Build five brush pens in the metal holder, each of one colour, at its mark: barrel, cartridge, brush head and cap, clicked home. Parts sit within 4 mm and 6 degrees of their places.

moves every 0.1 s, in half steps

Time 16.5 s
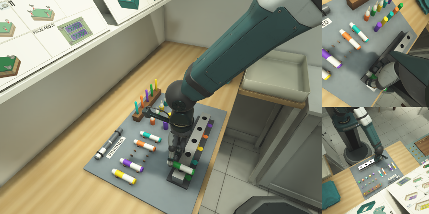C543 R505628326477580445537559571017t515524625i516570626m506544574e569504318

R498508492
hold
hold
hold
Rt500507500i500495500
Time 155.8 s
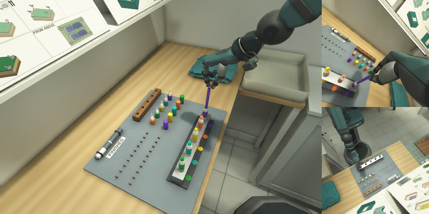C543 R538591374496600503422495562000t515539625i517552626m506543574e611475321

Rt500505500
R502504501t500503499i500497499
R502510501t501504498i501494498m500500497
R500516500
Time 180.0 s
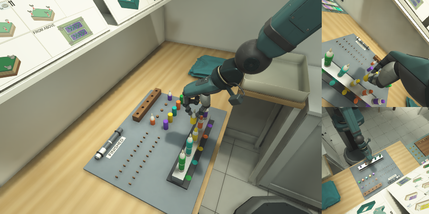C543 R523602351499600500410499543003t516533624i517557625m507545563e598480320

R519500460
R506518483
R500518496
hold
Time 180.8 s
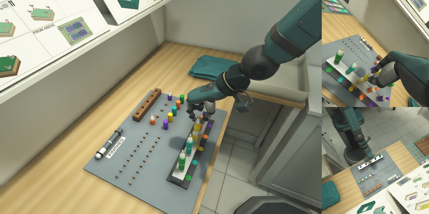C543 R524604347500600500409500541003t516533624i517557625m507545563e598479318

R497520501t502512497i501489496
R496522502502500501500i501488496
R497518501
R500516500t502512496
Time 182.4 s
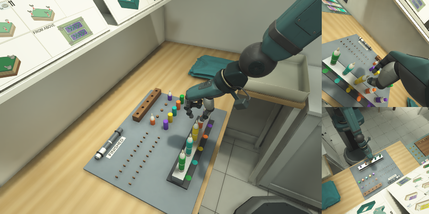C543 R523601351500600501409500542013t516527624i515565626m507545564e598479319

R460472562500506496500t499497500m500499504
R435514565i500502500m500499507
R419544560500504500500m500500504
R418550554501504503500m500501504
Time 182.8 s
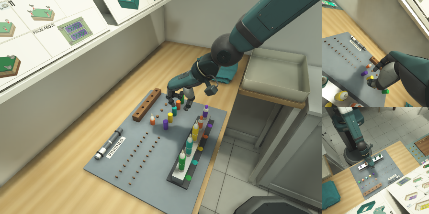C543 R509605363502600500411502545016t515525624i515569625m507543571e591485325

R420552551m500500502
R420554551501502503500m499500502
R423554550501504503500m499500502
R430548546t500499500
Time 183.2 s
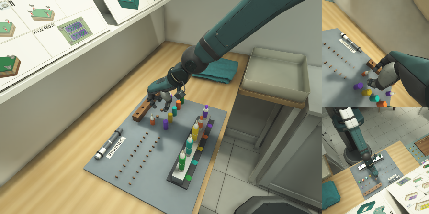C543 R493615374501600500411501546016t515525624i515569625m506544573e578500333

R447536535501502503500
R463524524501502503500m500500501
R482514513
hold
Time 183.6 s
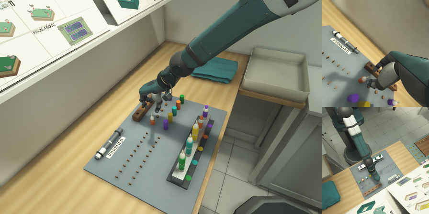C543 R486620378500600500412500547016t515525624i515569625m506543574e572509336

R500500500
hold
R500502500
R500516500
R500534500
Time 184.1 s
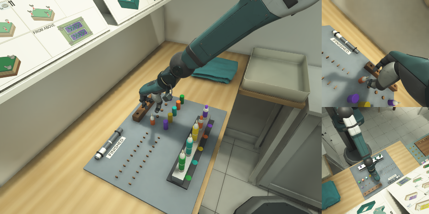C543 R486621378500600500412500547017t515525624i515569625m506543574e572510336

R500546500
R500548500
R500540500
R500530500
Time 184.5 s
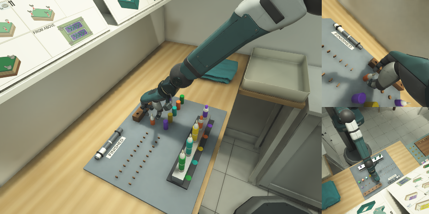C543 R486630378500600500412500547017t515525624i515569625m506543574e569516338

R500516500
hold
hold
Rt500504500i500495500
hold
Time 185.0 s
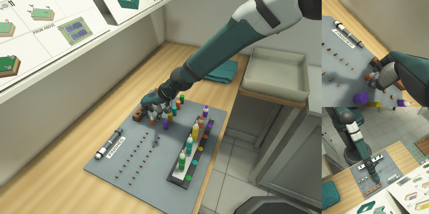C543 R486632378500600500412500547016t515525624i515568626m506543574e568517338

Ri500494500
Rt500503501i500494500
Rt500503501i500494500
Rt500504500i501494500
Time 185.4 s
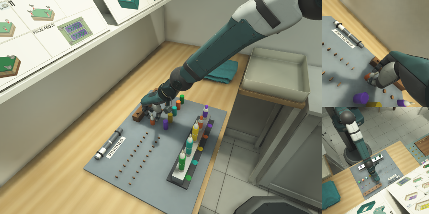C543 R486632378500600500412500547008t515529625i516561626m506544574e568517338

Rt500506500i501494500
Rt500504500i500497500
Rt500505498i500495498
Rt501508497i501491496m500500497
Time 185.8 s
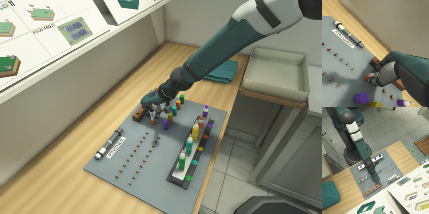C543 R486632378500600500412500547004t515532625i516558626m506544574e568517338

R500498500t501511496i502489495
R503478499i502490496m500500497
R509454496500502500500t501511497m500500497
R534440488m500500497
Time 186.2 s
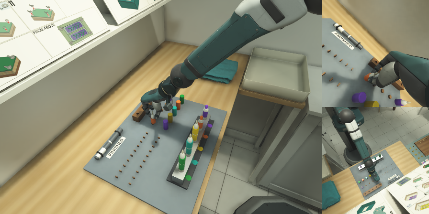C543 R487628378500600500412500548003t515532624i516557625m506544571e570514337

R559436478500502500500i501490497m500500497
R576438470
R580442468500502500500m500500497
R583444467
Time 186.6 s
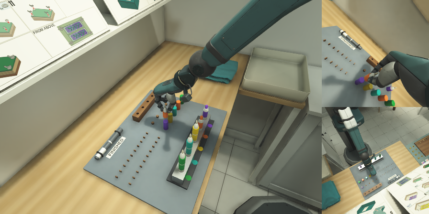C543 R501615372499600500413499549003t515532624i516557625m506544568e580497332

R584446468498502499500
R584446468499504497500m500500497
R583446467
R580450468499502497500
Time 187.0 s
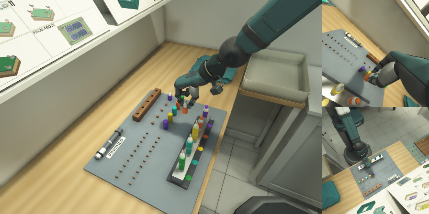C543 R518604365499600500414499550004t515532624i516557625m506544564e594483326

R575460472m500501498
R555488481498502499500
R531516489498502499500
R512528496
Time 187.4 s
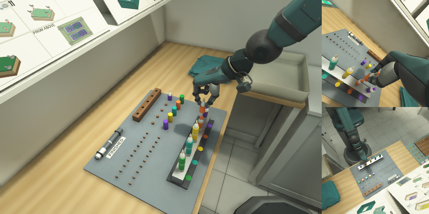C543 R530600361499600500414499552004t515532624i516557625m506545563e603478322

R504526500
R502514501
R500506500
hold
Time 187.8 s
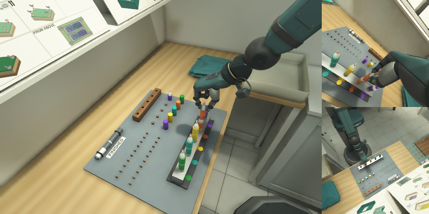C543 R531604361500600500414500552004t515532624i516557625m506545563e601479323

R500500500
hold
hold
R499510502499502502500t502513496i502488495
R498520503501502503500
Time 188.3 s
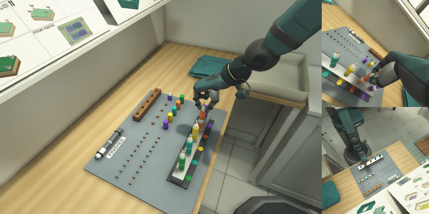C543 R531605361499600500415500552004t515532624i516557625m506545563e600480323

R499524502t502514496
R500522500i502488496
R500518500
R500516500t502513496
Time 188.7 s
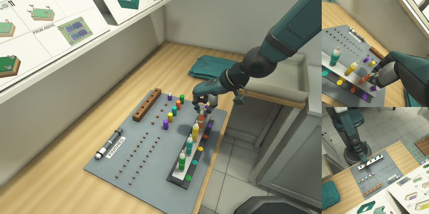C543 R530609361499600500415499552003t515533624i516557625m506545563e597482325

R501516498
R501518498
R503522499
R503524499
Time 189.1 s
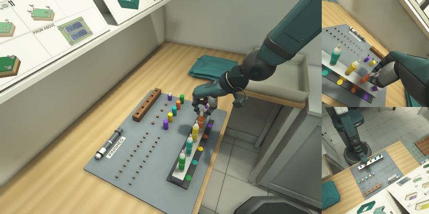C543 R530612361498600500415498552003t515533624i516557625m506545563e595483326

R503520499
hold
hold
R501512498t501510498i502490497
R501504498t500503499i500497499
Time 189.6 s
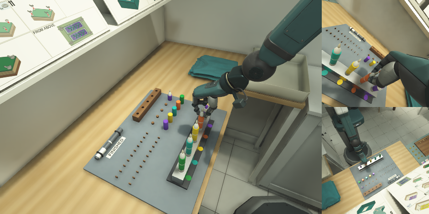C543 R530611361498600501415498552003t515533624i516557625m506545563e595483326

R500494500t500499500i500501500
R501480503t500497500i499503500
R507462514501502498500t500496500i499505500
R512456529501504498500t500492500i499511500m500498504
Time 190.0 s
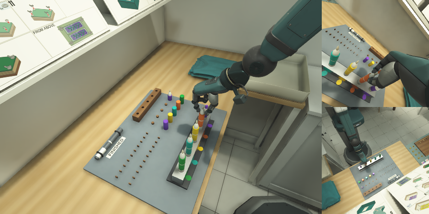C543 R531607362499600500415499553008t515530624i515560625m506545563e598481325

R501486558501508498500t500495500i499509500m500499503
R482520584501510498500i500505500m500499507
R465534596499512497500m500500504
R456528598498512499500
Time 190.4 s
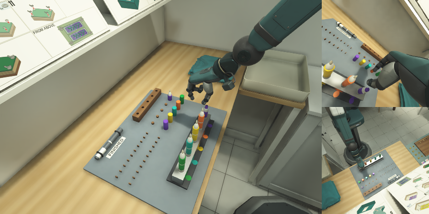C543 R528609377501600500419501558016t515525624i515569626m506544569e595485332

R452522597499512502500m500499504
R449522595499510502500
R447524594499510502500
R446526592501508503500m500500502
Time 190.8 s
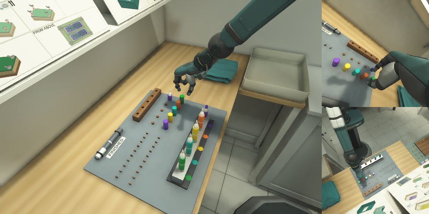C543 R517613397501600499424502565016t515525624i515569626m506542572e588497342

R448526588502506501500m500501502
R451526580502504501500
R463522562
R476516542503502502500
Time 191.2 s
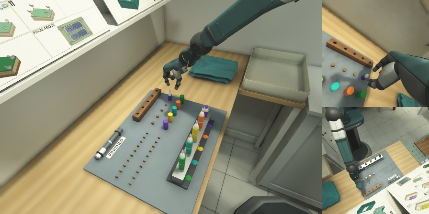C543 R507619413501600499426501567016t515525624i515569626m506543574e582510351

R487508520
R496502507
hold
hold
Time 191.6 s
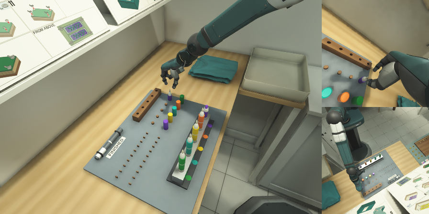C543 R505620416500600500426500568016t515525624i515569626m506543574e581513352

R500516500
R500534500
R500546500
R500548500
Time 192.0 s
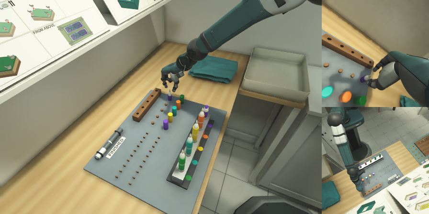C543 R505626416500600500426500568016t515525624i515569626m506543574e579517353

R500542500
R501532498
R500516500
R500504500
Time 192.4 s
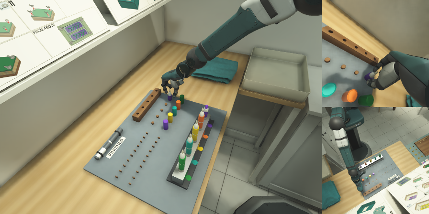C543 R505633415500600500426500568016t515525624i515569626m506543574e578521354

hold
hold
Rt500505500i500494500
hold
Ri500494500
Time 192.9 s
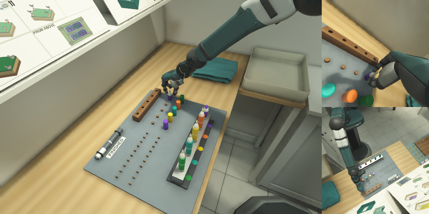C543 R505632416500600500426500568011t515528624i515565626m506543574e578521354

Rt500504500i500494500
Rt500504500i501494500
Ri501494500
Rt500504500i501494500
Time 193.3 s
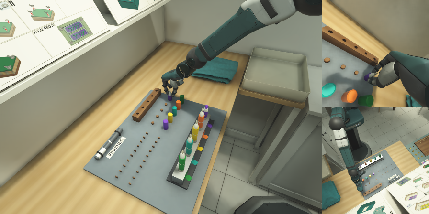C543 R505632416500600500426500568005t515531624i516559626m506543574e578521354

Rt500503499i500496498
Rt501507498i501493497m500500498
Rt501510497i502490496m500500497
R501486498m500500497
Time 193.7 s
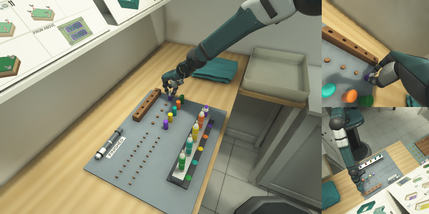C543 R505632416500600500426500568003t515532624i516558625m506543573e578521354

R503462495t501511497i502489497m500500497
R517444477500498500500m500500497
R538440451m500500497
R554442430500496500500
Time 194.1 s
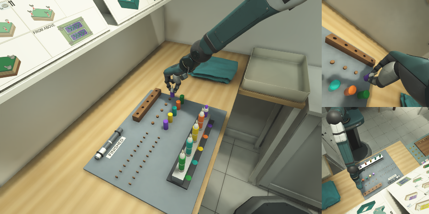C543 R509623411500600500426499567003t515532624i517557626m506544569e582510350

R561446423i501490496m500500497
R562450421498496499500
R563450419
R563450419498496499500m500500497
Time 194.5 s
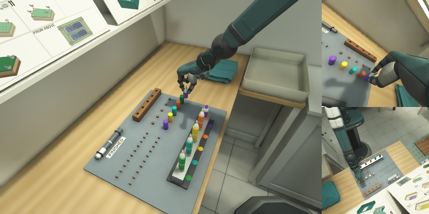C543 R522612394499600501424499565003t515532624i516557625m506544566e591493340

R563450419498496499500
R559456422498496499500
R554462430498496499500m500501498
R541480448
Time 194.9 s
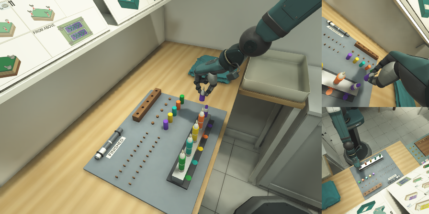C543 R535602378499600501422499563003t515532624i516557625m507544563e602480329

R522506469498498499500
R508520488
hold
hold
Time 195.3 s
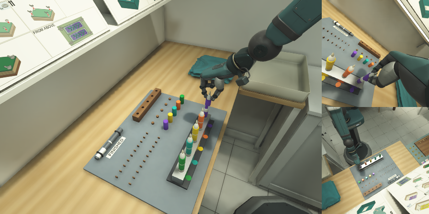C543 R538604375500600500422500562004t515532624i516557625m507545563e603480328

hold
hold
hold
R496512502500498500500t502513496i502488496
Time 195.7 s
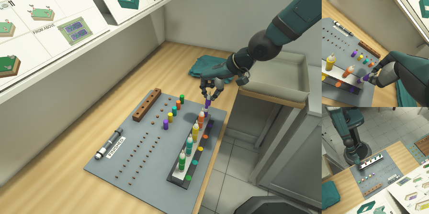C543 R538604374500600500422500562004t515532624i516557625m507545563e603480328

R494522501
R494526501500498500500
R499522502i502487495
R502516501
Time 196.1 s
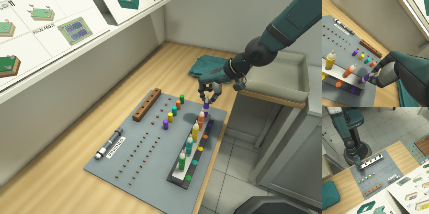C543 R537609375500600500421500561003t516533624i516557626m507545562e600482330

R503514499
R501516498500500500500
R501520498
R501522498
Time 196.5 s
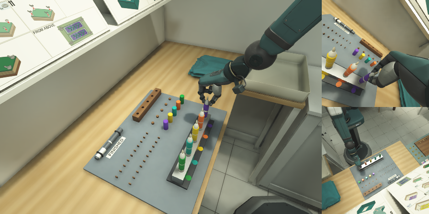C543 R537610375500600501421499562003t516533624i516557625m507545562e598483331

R504524498
R503520499
hold
hold
